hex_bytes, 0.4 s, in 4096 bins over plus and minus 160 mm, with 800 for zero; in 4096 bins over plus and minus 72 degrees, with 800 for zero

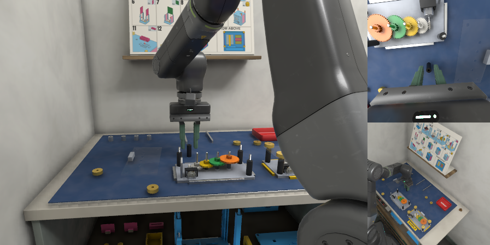R 16 227 627, 0 100 0, -100 0 -9, 26. Base. Camera 1074, 0 25 97, 100 0 0

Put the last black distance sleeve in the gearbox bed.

80080182E800800800FFE800800800
